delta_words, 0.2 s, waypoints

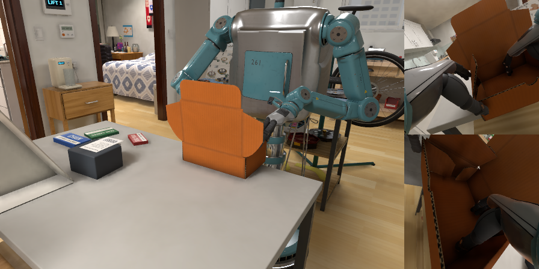R 28 399 910, 0 100 -1, 11 -1 -99, 86, tips 14 -4 125, 21 97 126, 3 97 125. L 197 337 863, -46 87 -17, 40 38 83, 87, tips 16 3 125, 18 -100 125, 5 -98 125. Base. Camera 415, 0 34 94, 100 -1 0

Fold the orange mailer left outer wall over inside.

R right 1 down 7 away 3 tipaway 0 close 1t502501500i500499500m501501500 L left 10 down 5 away 4 tipnear 1 cw 7 tipright 6 close 1t500501500i503503501m500500500 B500500500
